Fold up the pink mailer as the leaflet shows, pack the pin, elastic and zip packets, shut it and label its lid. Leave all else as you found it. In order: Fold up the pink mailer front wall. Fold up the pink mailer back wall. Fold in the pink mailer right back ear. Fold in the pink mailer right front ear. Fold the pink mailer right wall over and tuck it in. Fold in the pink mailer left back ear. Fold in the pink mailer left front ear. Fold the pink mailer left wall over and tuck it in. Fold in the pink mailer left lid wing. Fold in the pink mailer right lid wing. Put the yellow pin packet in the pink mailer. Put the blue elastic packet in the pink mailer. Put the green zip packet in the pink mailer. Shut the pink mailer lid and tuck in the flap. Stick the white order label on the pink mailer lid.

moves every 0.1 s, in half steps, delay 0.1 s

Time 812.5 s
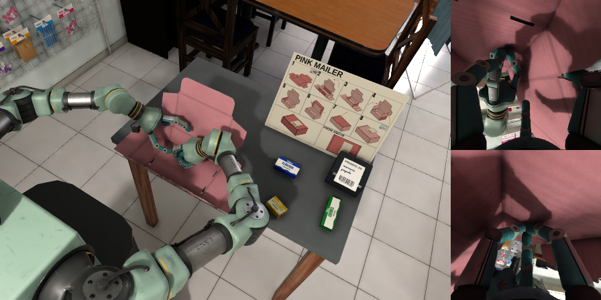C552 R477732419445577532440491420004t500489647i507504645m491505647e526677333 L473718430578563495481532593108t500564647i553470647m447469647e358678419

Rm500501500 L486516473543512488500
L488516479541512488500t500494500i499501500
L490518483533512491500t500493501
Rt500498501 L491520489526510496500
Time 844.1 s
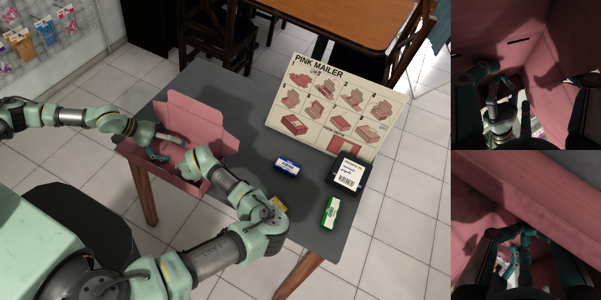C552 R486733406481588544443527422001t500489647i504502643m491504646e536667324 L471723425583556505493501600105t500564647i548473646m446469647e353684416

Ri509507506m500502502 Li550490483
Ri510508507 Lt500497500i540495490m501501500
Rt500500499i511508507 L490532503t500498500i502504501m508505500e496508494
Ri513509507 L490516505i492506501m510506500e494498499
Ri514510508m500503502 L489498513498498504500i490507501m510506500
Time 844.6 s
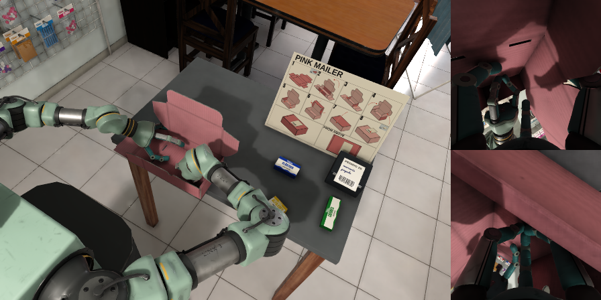C552 R486733406481588544443526422002t500489647i504502643m491504646e536667324 L470725425582557505493502600097t500563647i542473646m451471647e353683416

Rt500501500i515511508 L488478521491496507500i491508501m510506500
Ri516511508 L476470526483498513500i496503500m510506500
Ri517511508m499502502 L462474527480502520500i495503500m510506500
Ri518512509m499502502 L452486526482508522500t500488500i490505498m508505499
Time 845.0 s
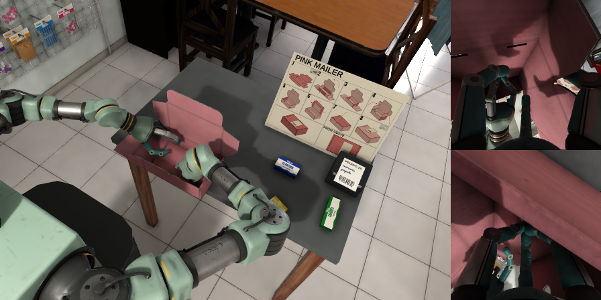C552 R486733406480588543443526422002t500489647i505503644m491505646e536667324 L467722428579562502492507599080t500561647i534480647m463479647e352679417

Ri519512509 L442496525486514519500t500474498i476514491m521512493
Ri520513509 L438506523488518519500t500491500i501500500m502501500
Ri521513509 L435514520485522517500t500492500i508496502
Ri522514509 L442518503483522515500t500493499i497502501m504502500
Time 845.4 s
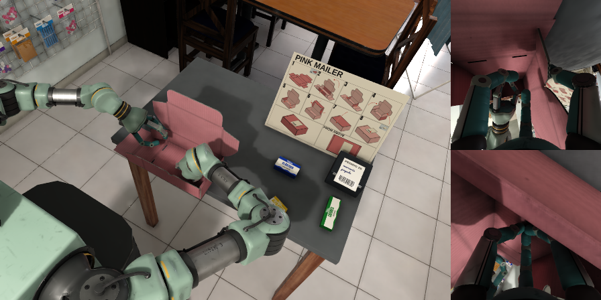C552 R486733406481588544443526422002t500489647i505503644m491506646e536667324 L456723432569571488499516599055t500545647i526485645m472484645e349671420

Ri523515510m498502502 L452520482483518513500t500481495i481511492m521512492
Ri524515510 L476514452487512509500t500479494i472516487m526515488
Ri525515510 L504508427t500499501i513492503m489493503
Ri526516510 L535502419t500507504
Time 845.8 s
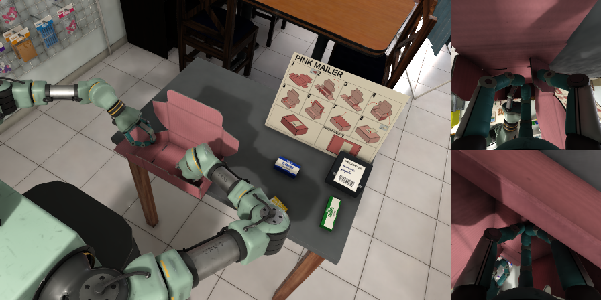C552 R486733406481588543443526422003t500489647i505504644m490506647e536667324 L451725426563574477506525597017t500528643i509495639m489494639e347670419

Ri527516510 L562500424t500511504m479488507
Ri528516510m499502501 L582500445t500507503
Ri529517510 L592500470
Ri530517510m500502500 L588500493
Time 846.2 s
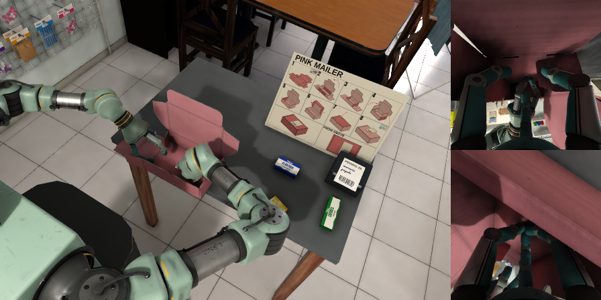C552 R486733406481588544443526422003t500489647i505504644m489506648e536667324 L460725416563574477506525597057t500539648i531482646m469482646e353672420

Ri531517510 L573500508
Ri532518510 L535498513500500500500t500499499
Ri533518511 L493496509t500498499
Ri534518510 L449494508e452490500
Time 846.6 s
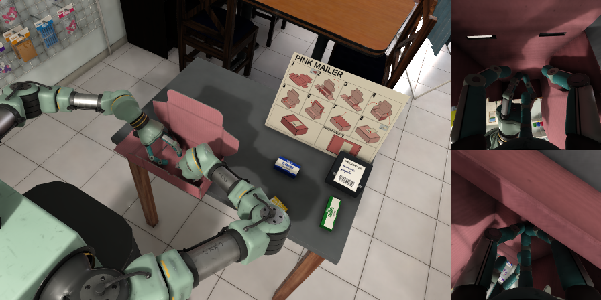C552 R486733406481588544443526422004t500489646i505504644m489506648e536667324 L471726417563574476507525597058t500539648i532482646m469482646e365673421

Rm502501499 L412494509t500499499e422482499
Ri535518510 L395494517t500499499e407482494
Ri536518510 L390494523498502500500
Rm501500500 L396494529494504503500
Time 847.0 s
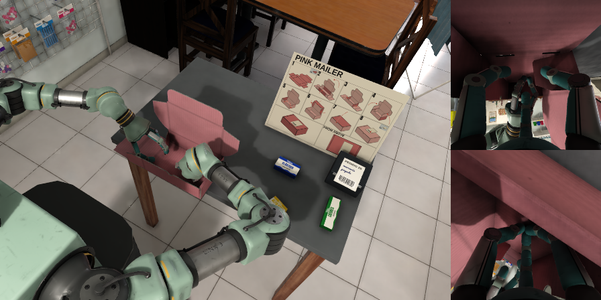C552 R486733406481588544443526422003t500489646i505504644m490507647e536667324 L457725419563574477506525597057t500537647i532482646m469482646e354670421

Ri536519510m500499500 L406494532490504505500
Ri537519510 L414494531489504507500
Rm500499500 L420496529489504507500
Ri538519510 L424502504490504505500
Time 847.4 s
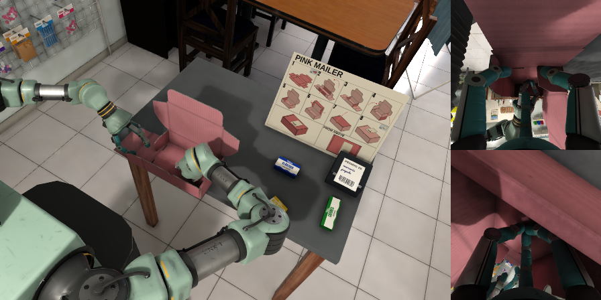C552 R486733406481588544443526422003t500489646i506504645m490506647e536667324 L441724424561574472508530595057t500537646i532482646m469482646e341668418

Ri538520510 L427508470494504503500
Ri539520510 L455512444494504503500
R500528496 L499512438492504505500
Ri539520509 L540510450490504505500
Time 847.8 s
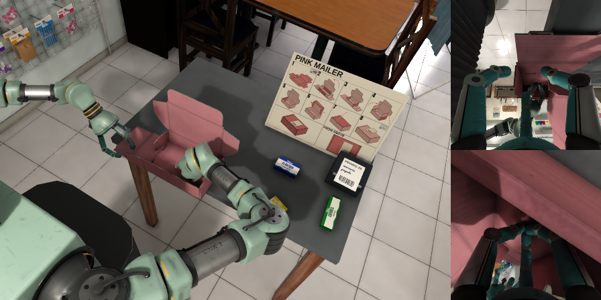C552 R486732406481588544443526422003t500489646i506504645m491506647e536667324 L430725420559574468509534594057t500537646i532482646m469482646e332667415

Ri539521509 L566508470491504507500
Ri539521509 L571502506
Ri540521509 L570498542496502502500
L573494560
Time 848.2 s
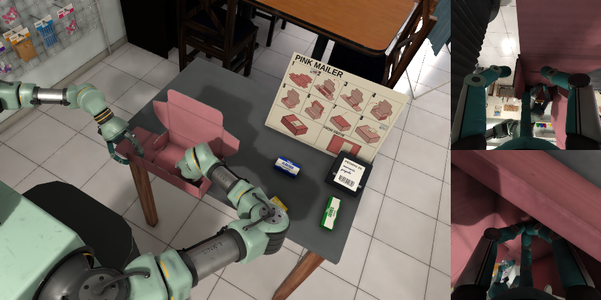C552 R486732406481588544443526422004t500489646i506504644m491506647e536667324 L440726416556574463510538592057t500537646i532482646m469482646e340669418

L585494555
L597494530
L602496499i497501500
L594498468i497502500
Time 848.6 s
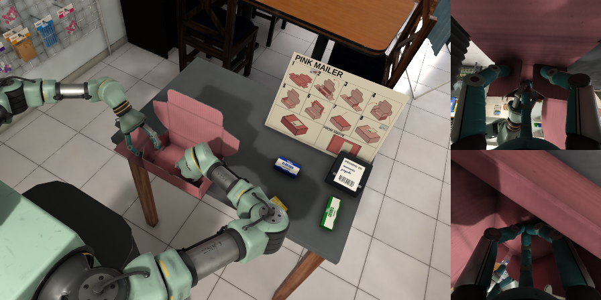C552 R485732406481588544443527422004t500489646i507504645m491506647e536667324 L454726424555574462511539591058t500537646i534481647m469482646e355670421

L579498441
L556500429i497501499
L534500429i497500499
L514490453
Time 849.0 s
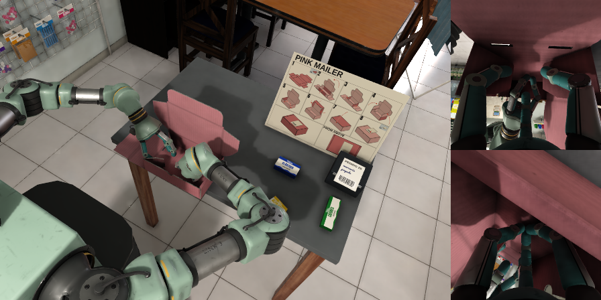C552 R486732406481588544443526422004t500489646i507504644m491506647e536667324 L466726415555574462510539592056t500537646i531483646m469482646e366671421

L501474484
L483448513i500497500
L465426533i501496501
L437424541498494500500i502497501
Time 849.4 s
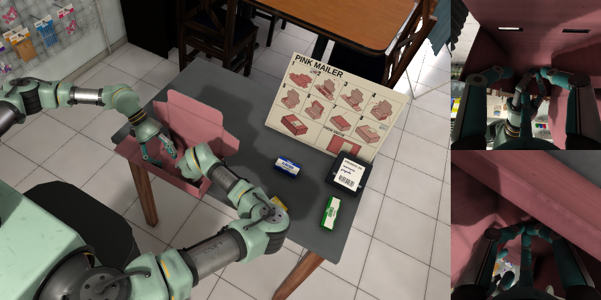C552 R486732406481588544443526422004t500489646i507505644m491506647e536667324 L466721412556574462511539592055t500536646i529483646m469482646e366670422

Ri540519509 L411438544494486499500i502497501
L391466535488476497500i501499500
L384494524484468495500i501500500
L383510516479462494500i501501500
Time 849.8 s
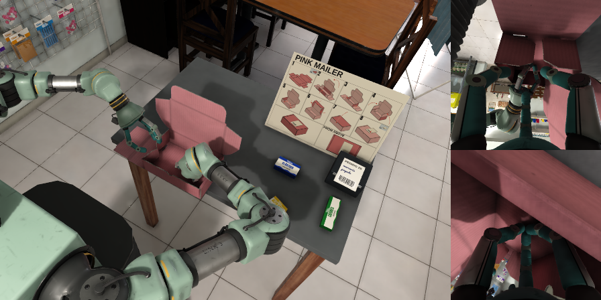C552 R486732406481588544443526422004t500489646i507504644m491506647e536667324 L452712419559572464503542591056t500536646i531481647m469482646e352664422

L386520508477462494500e370510453
L390520503475462492500e375504446
L393522497475462492500
L399522493473464490500
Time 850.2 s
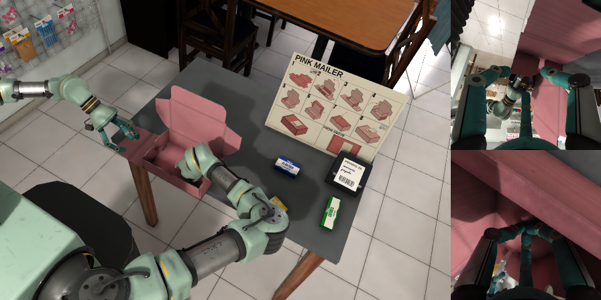C552 R485732406481588544444526422004t500489646i507504644m491506647e536667324 L433714421570565470485554583056t500536646i531482647m469482646e329666415

Ri539520510 L404526486473464490500
L416534481471466488500
L430542476469468489500
Ri538520510 L443552471467472487500
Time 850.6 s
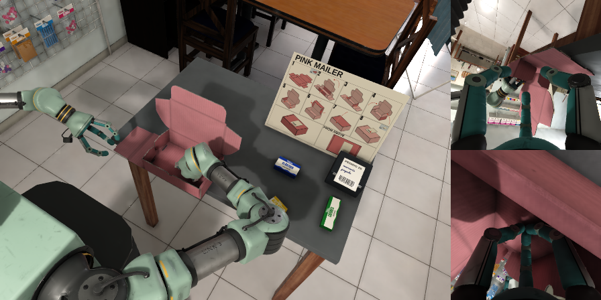C552 R485732406481588544444527422004t500489646i508504644m491506647e536667324 L417719419579556476473568568056t500536646i531482647m469482646e312666404

L453562470465474487500
L461570467465474485500
L463572467465476485500
L475580470467478485500
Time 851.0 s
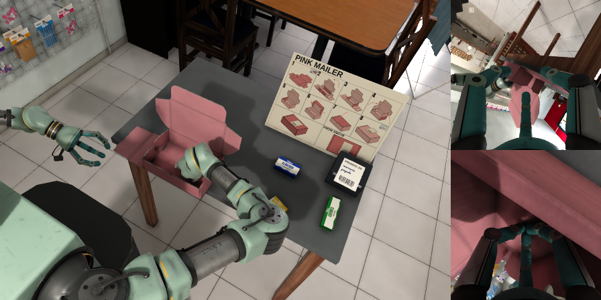C552 R485732406481588544444526422004t500489646i507504644m491506647e536667324 L409729413587545478470582548056t500536646i531482647m469482646e304669396

L490590477469480487500
L507590485477484488500
L518578494483490491500
Ri537519510 L518554498492494495500
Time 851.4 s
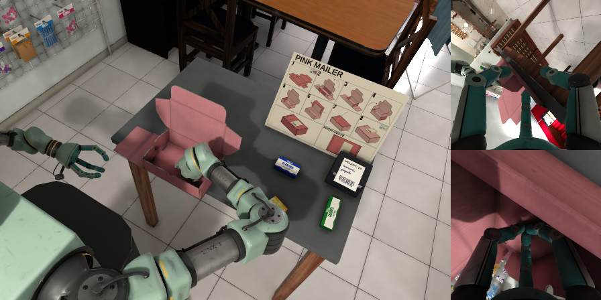C552 R485732406481588544444527422004t500489646i508504644m491506647e536667324 L407744410592534481472591531056t500536646i531482647m469482646e305680391

L512528499
hold
L502502498500500500500
hold
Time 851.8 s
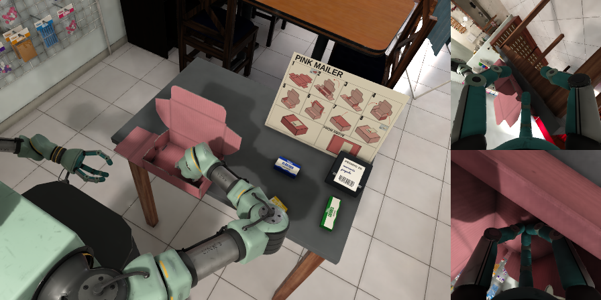C552 R485732406481588544444526422004t500489646i507504644m491506647e536667324 L409749410593532482474592528056t500536646i531482647m469482646e308687390

hold
L511498515t500505500i505497500m495497500
L520498528t500506500i506497500m494496500
L530498544
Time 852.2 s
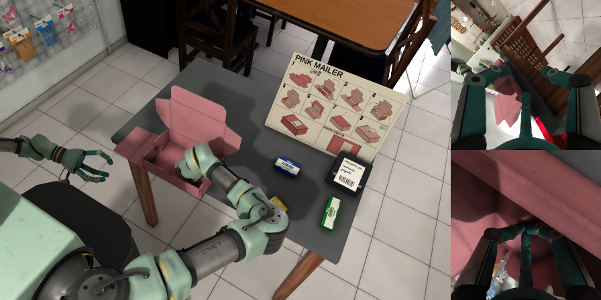C552 R485732406481588544444527422004t500489646i507504644m491506647e536667324 L410749412593532482474592528064t500540646i535480647m465480646e309688391

L532494545t500503500
L525480538500500502500i501499500
Ri537519510 L518462525500502504500
L513442511503506510500
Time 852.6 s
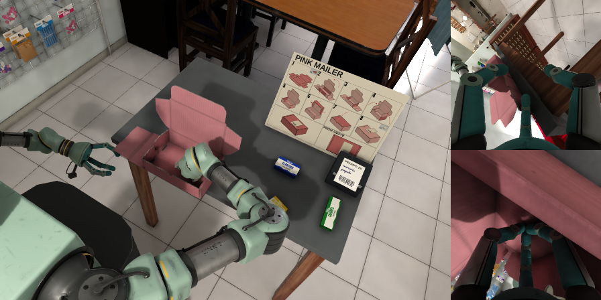C552 R485732406481588543444526422004t500489646i507504644m491506647e536667324 L414748418593532482473592528069t500543646i537479647m463479646e313689394

L512426501505508512500
L516416495510510517500
Ri536519510 L523412490514510519500
L531414487518510521500m500500501
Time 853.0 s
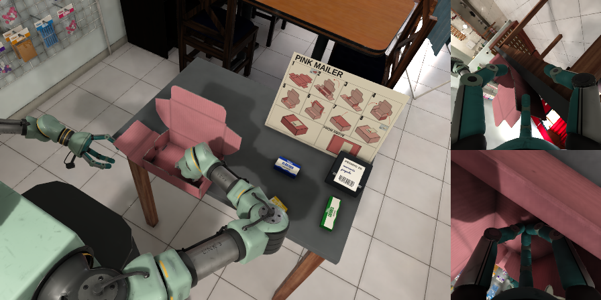C552 R485732406481588544444526422004t500489646i507504644m491506647e536667324 L417734418589541479467588533069t500543646i537479647m463479646e311676400

L539420485522510522500
L548428480528510522500
L556438475532508521500m500499500
L556452475532504517500e538438543
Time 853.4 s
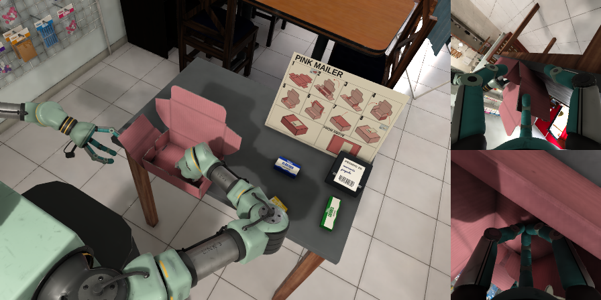C552 R485732406481588544443526422004t500489646i507504644m491506647e536667324 L422724416582553481460579546069t500543646i537479647m463480647e312667404

L552464475529500512500m500498500
L548472478527498510500
L548482476527496508500
L552488475529496506500m500497500
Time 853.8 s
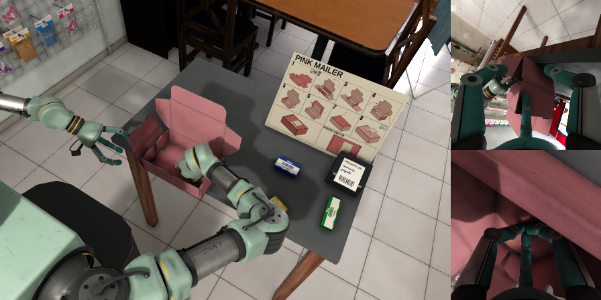C552 R485732406481588544443526422004t500489646i507504644m491506647e536667324 L430718412578562490455567559069t500543646i537479647m463480647e318658410

L554494477530494501500
L554498479532492495500e534570503
L553500481533492489500e530586493
L547498488537496487500e523588486
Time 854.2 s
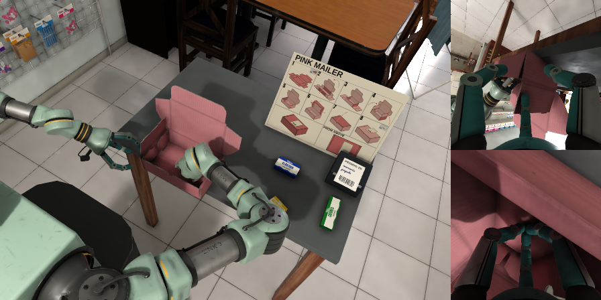C552 R486732406481588544443526422004t500489646i507504644m491506647e536667324 L439717408578563503452556568070t500543646i537479647m463478647e325663413

L540492497541502488500e521580482
Ri536519510 L536488503542510496500m498497500e525558490
L535488507541516507500e534536503
L535492511534518519500
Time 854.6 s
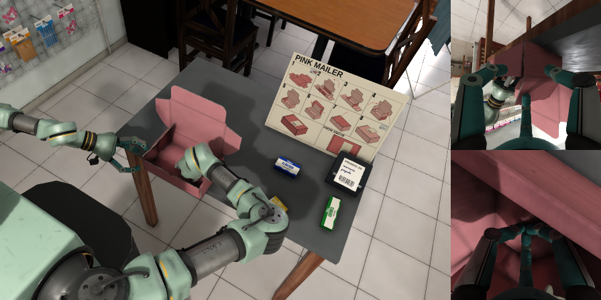C552 R485732406481588543444527422004t500489646i507504644m491506647e536667324 L445716408581556515456542580068t500543646i537479647m464480646e328677410

L535496513527518530500m498496501
L535498513517516539500m498496501
L533500511510512545500m498496501
L531502509500506548500e603430549
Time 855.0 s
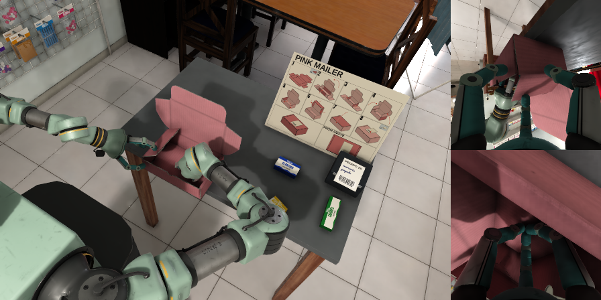C552 R485732406481588544443526422004t500489646i507504644m491506647e536667324 L451716410573566516459523588070t500543646i537479647m463478646e338676415

L527504506494500549500e606428543
L522504504490496547500m500499500
L518506502488494547500m500500501
L516508503488494547500m500501500
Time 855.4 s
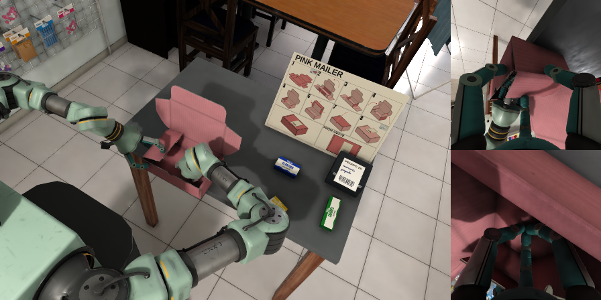C552 R486732406481588544443527422004t500489646i507504644m491506647e536667324 L454717410553583514455515588072t500543646i538478647m462476647e354665422

L514510503488496549500m500502500
L512514503490496549500i499500500
L512516503490496547500m501503500
L510520503492498543500
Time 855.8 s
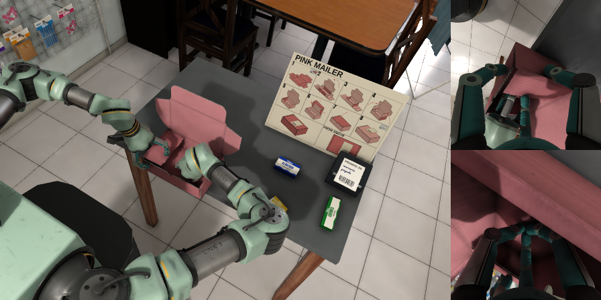C552 R486732406481588544443527422004t500489646i507504644m491506647e536667324 L456719410528596509449507586071t500543646i538478647m462477647e370657424

L508520503493498535500i498501499
Ri536518510 L504514504496500522500m500502500
L502508502497500512500i498501500
hold
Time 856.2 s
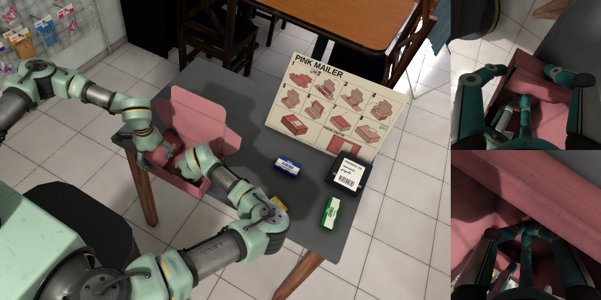C552 R486732406481588544443527422004t500489646i506504644m491506647e536667324 L457722411510599505448501585070t500543646i537478646m463479646e383653423

hold
Ri537518510
Lt500499500i499501500m502501500
L496506500497504506500t500490500i500501500m505502500
L494512497491510517500
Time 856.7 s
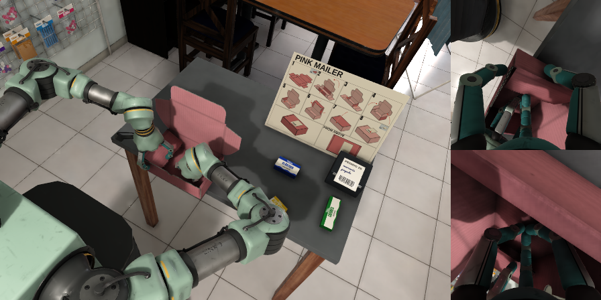C552 R486732406481588544443527422004t500489646i507504644m491506647e536667324 L457722410509600505448500585069t500542646i537478647m463480646e384653423

L488522495490520519500t500501500
L485528491493534513500
L481532494497542506500m505502500
L478532496500546502500t500492499i492504499m508504499
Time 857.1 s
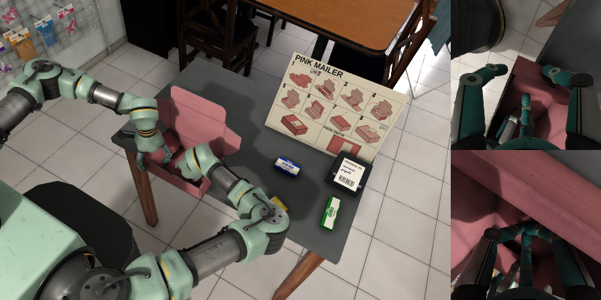C552 R486732406481588544443526422003t500489646i506504644m491506647e536667324 L455726410500600500460500591067t500541647i537479647m465481647e387652423

L478528502500546500500
L480524506500544500500m506503498
L487518509500540500500t500494499i495503499m507503498
L491512511500532502500t500495499i495503499m507503498
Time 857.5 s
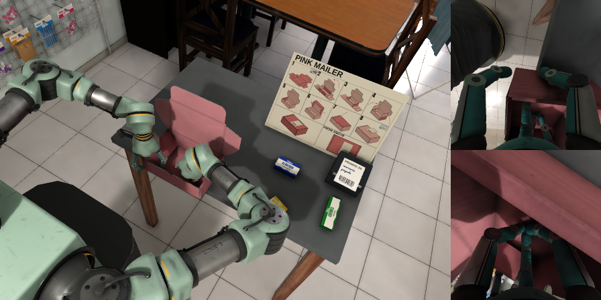C552 R486732406481588544443526422004t500489646i507504644m491506647e536667324 L451731410500600500488500599051t500532646i530483646m470484645e384654423

L495506510500522500500t500495499m507502499
Ri538518510 Li497502500m507502500
L498500504500504500500t500497500i497502500
Lt500496500i496502499m508503499
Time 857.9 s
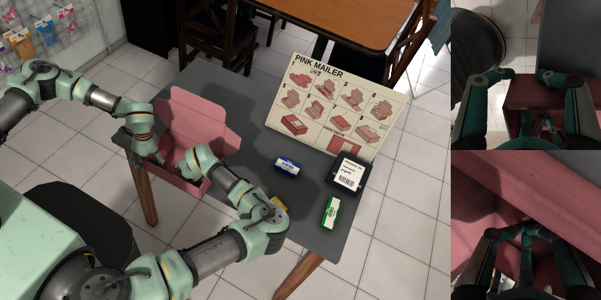C552 R486732406481588544443526422004t500489646i507504644m491506647e536667324 L451731411500600500497500600042t500528645i526485645m473486646e384653423

Lt500495499i495503498m509504497
Lt500496500i497502499m507503498
Lt500494498i494503498m511506496
L498498502t500493498i493503498m513507496
Lt500491498i491503498m515508495
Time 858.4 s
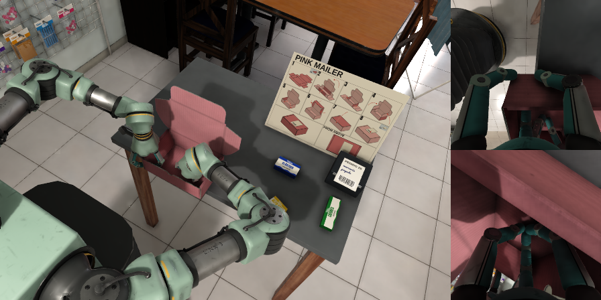C552 R486732406481588544443526422004t500489646i507504644m491506647e536667324 L451731412500600500497500600036t500525645i522488644m475486646e384653423

Lt500491497i491503497m515508494
L498496502t500490496i490504497m517510493
Lt500489496i489504496m518511492
Lt500488496m519512491
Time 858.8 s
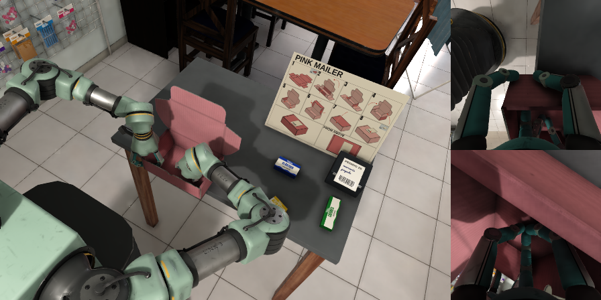C552 R486732406481588544443526422004t500489646i507504644m491506647e536667324 L450731412500600500497500600031t500522645i519490644m476487646e384653423

Lt500489495i489503496m521513490
Ri539518510 Lt500488495i489502496m522514489
Lt500488494i488502495m523515488
Lt500487494i487502495m523516488
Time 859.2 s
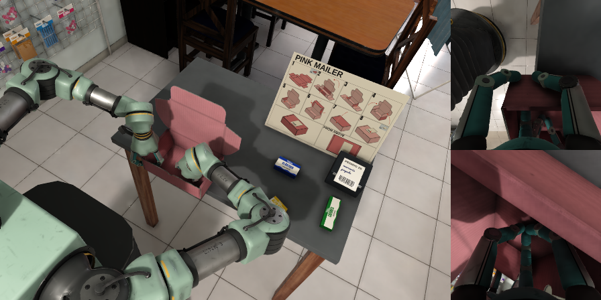C552 R486732406481588544443526422004t500489646i507504644m491506647e536667324 L450731412500600500497500600028t500520645i517492643m477487646e384653423

Lt500485493i484504493m523516487
Lt500485493i483505492
L502496500t500485493i483506492m520513487
Lt500486493i484505492m517511489
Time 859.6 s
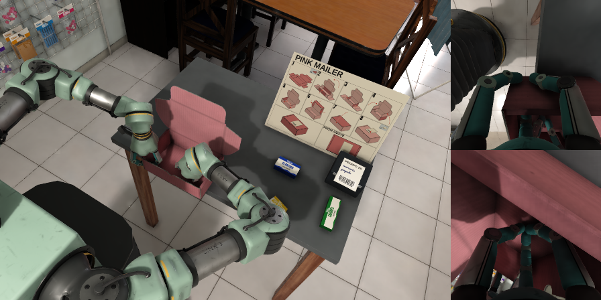C552 R485732406481588543443526422004t500489646i507504644m491506647e536667324 L450732412500600500497500600012t500514643i512493642m487494643e383653423

Lt500486493i484505492m517511489
Lt500485492i484505491m519512487
Lt500484492i483505491m521513486
Lt500483491i482505490m522514485
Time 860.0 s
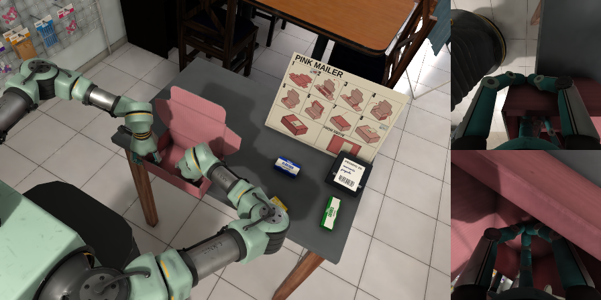C552 R485732406481588543443526422004t500489646i507504644m491506647e536667324 L449732412500600500497500600008t500512643i510496641m488494643e383653423

Lt500482490m523515483
Lt500481489i481505489m525517481
Lt500480488i480505488m526518480
Lt500482489i483506489m524517482
Lt500492495i492502495m512508493
L504496498t500501500i501499500m500500499
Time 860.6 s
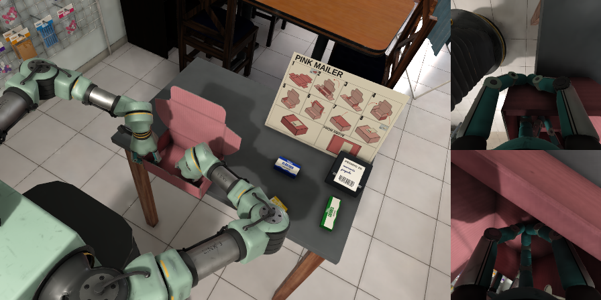C552 R485732406481588543443526422004t500489646i507504644m491506647e536667324 L449731413500600500497500600005t500510643i508499641m488494644e383653423

Lt500502500i502498500m499499500
Ri538519510 L502496498t500502499i503497500m498499499
Lt500503499i503497500m497499499
L500496500m498499500
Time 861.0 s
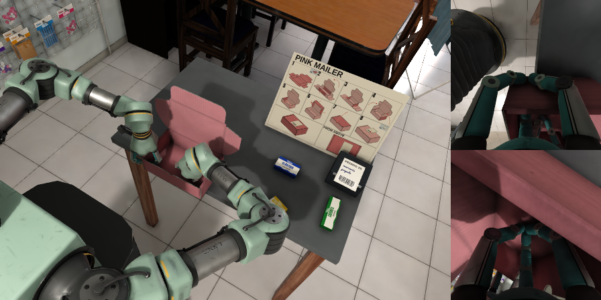C552 R485732406481588544443526422004t500489646i507504644m491506647e536667324 L449731412500600500497500600012t500514644i511498641m485492644e383653423

L500486502t500502500i502497501m498499500
Ri539519510 L500472502m501500500
L500446502i500499500m501500500
L500422500
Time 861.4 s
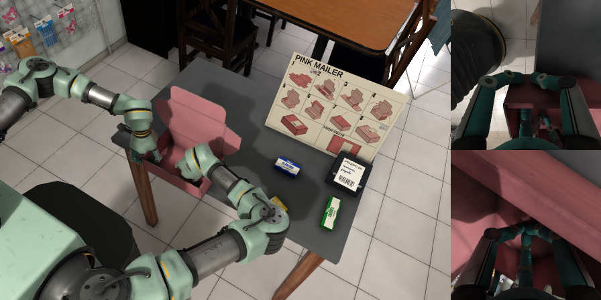C552 R486732406481588544443526422004t500489646i507504644m491506647e536667324 L450728413500600500497500600017t500517643i513495642m484491644e383652423

L502414500t500499500
L502424500
L502448500
L500472500t500502501i502499501m499499501
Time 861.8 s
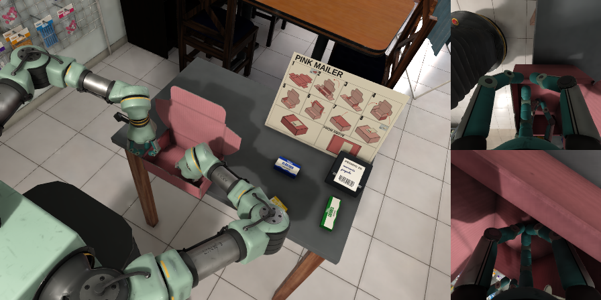C552 R486732406481588544443526422004t500489646i507504644m491506647e536667324 L450715413500600500497500600016t500516643i513495642m484492644e382644424

Lt500505502i505496503m497498502
Lt500506502i506495504m496498502
Lt500505502i505495503m497498502
Li504497502m498498501
